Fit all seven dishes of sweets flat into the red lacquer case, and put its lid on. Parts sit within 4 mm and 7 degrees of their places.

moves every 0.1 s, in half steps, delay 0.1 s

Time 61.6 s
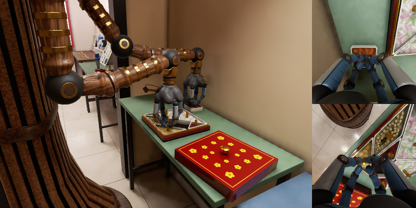C521 R513603456499600499590501544022t500479679i521500679m500521679r479500679e430546395 L556610534500600500459500409006t500513678i513500678m500487678r487500678e458527499

R512478485 L484422467500510500500
R532496463 L471418439500518500500t500482488i472500480m500527481r527500481
R555500438 L460436409500528500500t500480487i469500477m500530478r530500478e458520464
R572498422 L454462391499534502500t500478485i466500474m500533475r533500475
R581498412 L452486384499536502500i466500475
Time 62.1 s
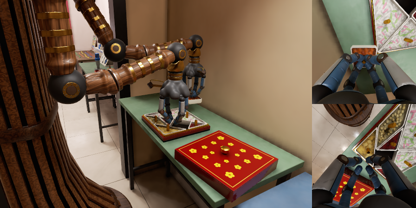C521 R522599446499600499590502544022t500479679i521500679m500521679r479500679e434546396 L549593518502600500444501417006t500513678i513500678m500487678r487500678e445533492

R584500408 L452498384499536502500
R586498409501500498500 L450500384499536504500
R586498409 L450500384499538504500
R584498408 L449500386498538501500
R578498413499500498500 L454502397498532501500
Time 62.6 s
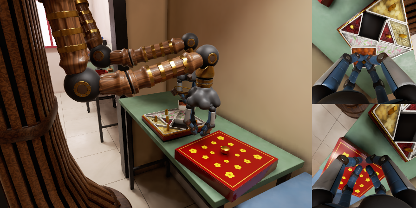C521 R547599420498600501590501544022t500479679i521500679m500521679r479500679e448545398 L536592486501600501419501442006t500513678i513500678m500487678r487500678e431538489

R570496423 L463504418498526501500
R552496443 L474516448498518501500
R528498470 L486536476
R511498488 L493542494
L496532501500502500500
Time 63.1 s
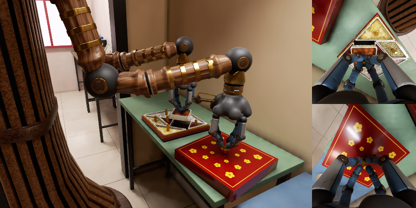C521 R561600404499600501590501544022t500479679i521500679m500521679r479500679e458543398 L529598470500600500410500456006t500513678i513500678m500487678r487500678e427540489

L496518501
hold
hold
hold
hold
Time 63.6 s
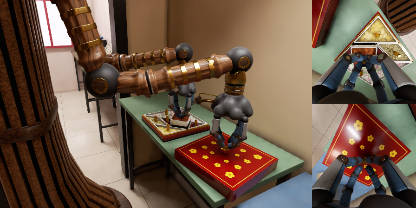C521 R561599404499600500590501544022t500479679i521500679m500521679r479500679e458543398 L529602469500600500410500457006t500513678i513500678m500487678r487500678e427540489

hold
hold
R497496503
hold
R498498501
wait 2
Rt500497500i503500500m500503500r497500500
R498502501t500491500i509500500m500508500r492500500 L498502501
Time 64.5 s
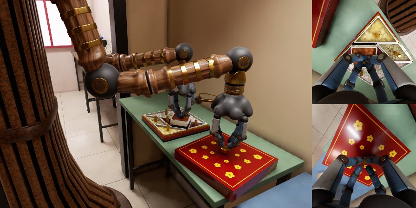C521 R561599404499600500590501544023t500479679i521500679m500521679r479500679e458543398 L529602469500600500410500457006t500513678i513500678m500487678r487500678e426540489

R498506501t500489500i511500500m500511500r489500500 L498506501499500498500
R498508501 L498506501
R498508501 L498506501
R498508501 L498508499
R498508501 L498508499i466501475m501532476
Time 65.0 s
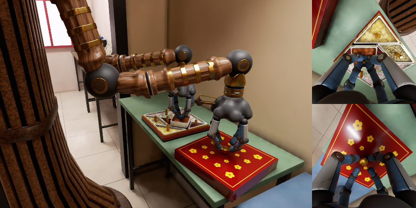C521 R561602404499600500590501544045t500468679i532500679m500532679r468500679e458543398 L529604470501600500410501457006t500513678i513500678m500487678r487500678e426540490

R498508501 L498506501
R498510501 L498506501
R496510501 L498508501
R496508499 L498508501
R498508499 L498508501
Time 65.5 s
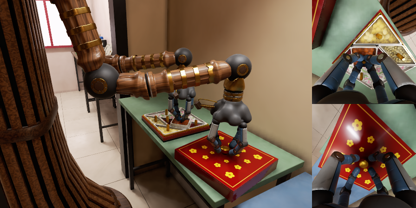C521 R561605404499600500590501544045t500468679i532500679m500532679r468500679e457543398 L529607470501600500410501457006t500513678i513500678m500487678r487500678e426540490

R499508502 L498508501
R498506501 L498506501
R498506501 L498506501
R498504501 L498508499
L498506499
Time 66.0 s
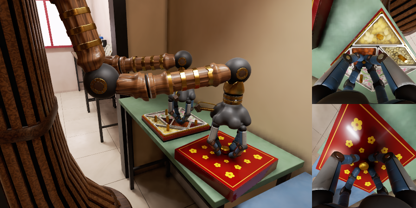C521 R561608404499600500590501544045t500468679i532500679m500532679r468500679e457543398 L529609470501600500410501457006t500513678i513500678m500487678r487500678e426540490

L498502501
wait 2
Rt500504500i495500500m500495500r505500500 L498500501t500489493i482501489m500517489r518500489
Lt500501500i499500500m500501500r501500500
Rt500504500i495500500m500495500r505500500 Li501500500m500499500r499500500
Rt500504500i495500500m500494500r505500500 Lt500501500i501500500m500499500r499500500
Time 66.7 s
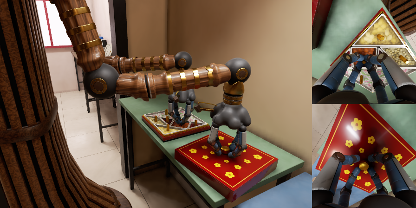C521 R561608404499600500590501544038t500471679i528500679m500529679r472500679e457543398 L529610469501600500410501457009t500515678i514500679m500486679r486500679e426540490

Rt500504500i495500500m500495500r505500500 Lt500501499i501500499m500498499r498500499
Rt500504500i494500500m500494500r505500500 Lt500502499i502500499m500498499r498500499
Rt500504501i494500500m500494500r505500500 Lt500504499i504500499m500496499r496500499
Rt500504500i494500499m500499499r500500499 Lt500503500i504500500m500497500r497500500
Rt500504497i492500495m500492495r509500495 Lm500497501r497500501
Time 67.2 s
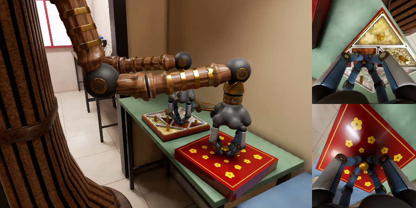C521 R561607404499600500590501544027t500476680i523500680m500523680r476500680e457543398 L529610469501600500410501457016t500518677i517500678m500483677r483500677e426540490

Rt500513491i479500487m500478487r522500487 Lt500501501i502500501m500498501r498500501
Rt500516490i475500484m500473484r527500484 Lm500498501r498500501
Rm500475485r526500485 Lt500501501
L498490501t500501501
Rt500516491i475501485m499475485r526500485 L496474501
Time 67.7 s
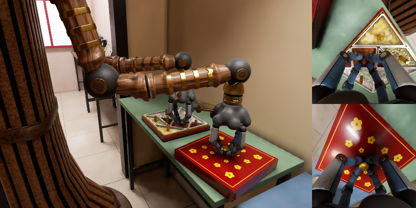C521 R561608404499600500590501544024t500478678i521499678m500521678r478500678e457543398 L529610469501600500410501457020t500520678i520500679m500480679r480500679e426540490

R498486501 L497450503
R497470503t500517490i474501484m499474484r527500484 L498424506m500499500
R490444516i473501483m500473483r528500483 L498424522e511496490
R480414538500502500500t500519489i472500482m500471482r530500482 L497450551
R466414566500504500500t500521487i468500479m500468479r533500479 L495476581
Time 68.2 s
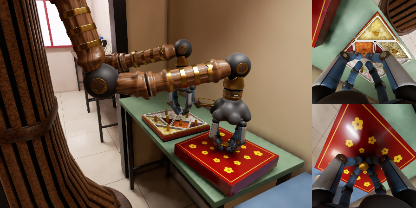C521 R560599406500600500590500544024t500478678i521500678m500521678r477500678e457543399 L529595473502600500410501457022t500521679i520500679m500479679r480500679e426540490

R453438593500506500500t500522487i467500478m500467478r534501478 L496492611
R442466611499506502500 L497498623
R439484616499506502500 L496500627501500502500
R441494617500506500500 L496500627
R441498615500508500500 L496498625
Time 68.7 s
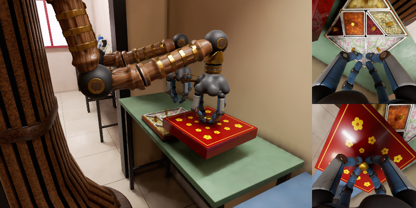C521 R547588434500600500592500539023t500478678i520500678m500521678r478500678e450544402 L529593504500600500410500457022t500521679i520500679m500479679r480500679e426541498

R439498614501508502500 L496498625
R439498616502506501500 L496498625e528492513
R441498617502506501500 L496500625
R439496614502506501500 L496500625
R444498603502506501500 L496498617
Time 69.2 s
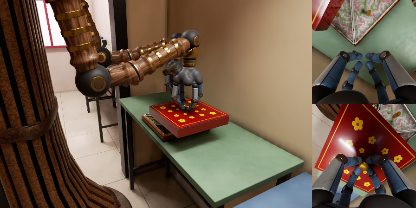C521 R533588462500600499595500533023t500478678i520500678m500521678r478500678e449544405 L529593536500600499410500457022t500521679i520500679m500479679r480500679e431540502

R455504587502504501500 L496498602
R467508562502504501500 L497498576
R482512530 L499496543
R494510509 L500496516
L499498502502500501500
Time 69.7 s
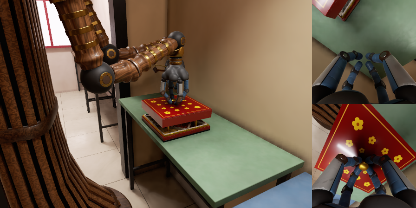C521 R522591483500600499596500528023t500478678i520500678m500521678r478500678e450543411 L528593561500600499410500457022t500521679i520500679m500479679r480500679e439537508

L499498498
hold
hold
hold
hold
R499496496 L499498496
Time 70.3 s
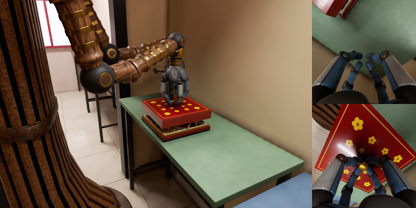C521 R522591483500600500596500529023t500478678i520500678m500521678r478500678e450543411 L528593561500600500410500457022t500521679i520500679m500479679r480500679e439537508

hold
hold
hold
R499500498500498500500
R498504499500494500500
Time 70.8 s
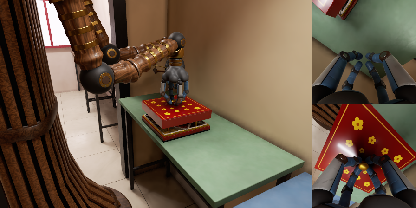C521 R522591483500600500596500529023t500478678i520500678m500521678r478500678e450543410 L529593561500600500410500457022t500521679i520500679m500479679r480500679e439537508

R498506499
R498506499
R499506498
R499506498
R499506498
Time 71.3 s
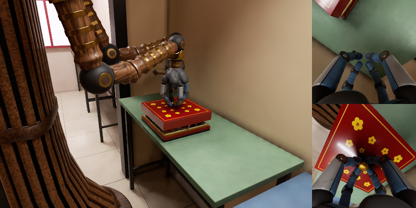C521 R522594483500600500595500531023t500478678i520500678m500521678r478500678e450543410 L529593561500600500410500457022t500521679i520500679m500479679r480500679e439537508

R499506498
R498506499
R498506499
R497506497
R497506497
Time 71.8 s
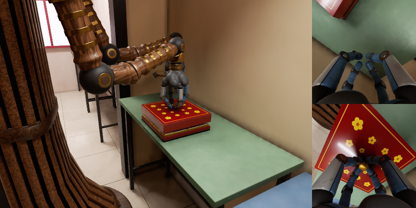C521 R522597483500600500595500531023t500478678i520500678m500521678r478500678e450543410 L529593561500600500410500457022t500521679i520500679m500479679r480500679e439537508

R499506498
R498506499
R498508499
R498506499
R499506498
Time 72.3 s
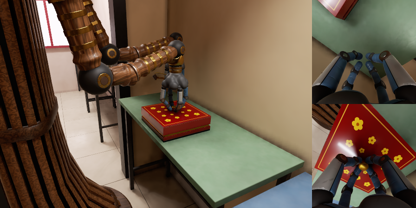C521 R522600483500600500595500531023t500478678i520500678m500521678r478500678e449543410 L529593561500600500410500457022t500521679i520500679m500479679r480500679e439537508

R499506498
R499506498
R498506499
R498504499
hold
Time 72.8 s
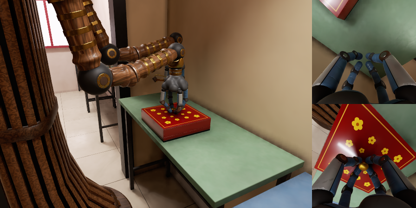C521 R522602483500600500595500531023t500478678i520500678m500521678r478500678e449544409 L529593561500600500410500457022t500521679i520500679m500479679r480500679e439537508

R499496498t499522486
hold
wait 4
R500500500t500512494i482500490m500483491r518501490
Rt500499500i499500500m500499500r501500500
R498498499i501500500m500501500r499500500
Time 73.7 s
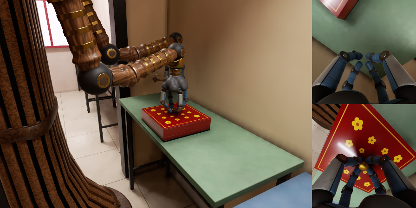C521 R522602483500600500595500531024t500478678i521500678m500521678r477500678e449544409 L528593561500600500410500457022t500521679i520500679m500479679r480500679e439537508

Rt500499500i501500500m500501500r499500500
Rt500499499i502500499m500501499r499500499
Rt500498499i502500499m500502499r498500499
Rt500495500i507500500m500507500r496500500
Rt500495501r495500500
Rt500497502r497500501
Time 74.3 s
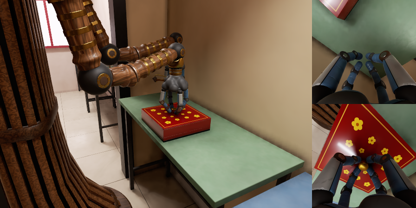C521 R522602483500600500595500531035t500472678i526500678m500527678r472500678e449544409 L529593561500600500410500457022t500521679i520500679m500479679r480500679e439537508

Rt500499501
R499492498
R499478498
R501456498
R501430498
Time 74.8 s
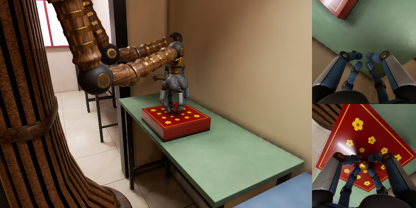C521 R522599483500600500595500531040t500470679i529500679m500530679r470500679e450543410 L529593561500600500410500457022t500521679i520500679m500479679r480500679e439537508

R508430492
R524452479
R545476462
R567490447
R573498441
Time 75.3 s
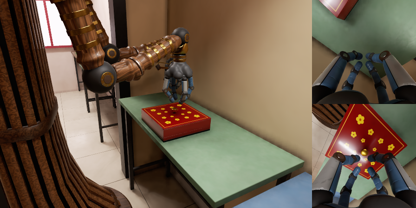C521 R530586477500600500595500531040t500470679i530500679m500530679r470500679e455542411 L528593561500600500410500457022t500521679i520500679m500479679r480500679e440537508

R568500445
R550498457
R527498474
R511498488
hold
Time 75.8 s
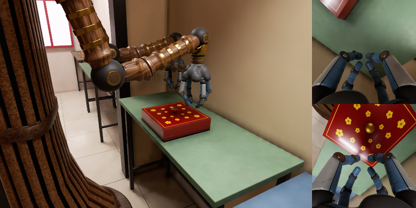C521 R544586466499600500595500531040t500470679i530500679m500530679r470500679e459541411 L529593561500600500410500457022t500521679i520500679m500479679r480500679e439537508

hold
R498498499
hold
hold
hold
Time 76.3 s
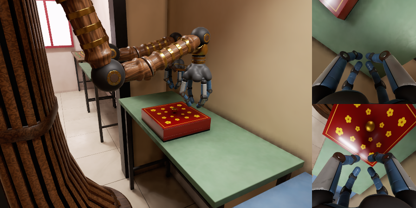C521 R544586466500600500595500531040t500470679i530500679m500530679r470500679e459541411 L529593561500600500410500457022t500521679i520500679m500479679r480500679e439537508

hold
hold
hold
hold
hold
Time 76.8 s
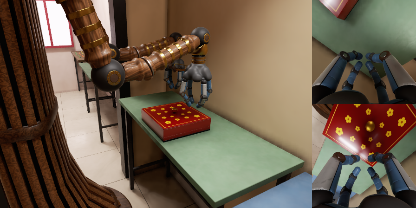C521 R544586466500600500595500531040t500470679i530500679m500530679r470500679e459541411 L529593561500600500410500457022t500521679i520500679m500479679r480500679e439537508

done
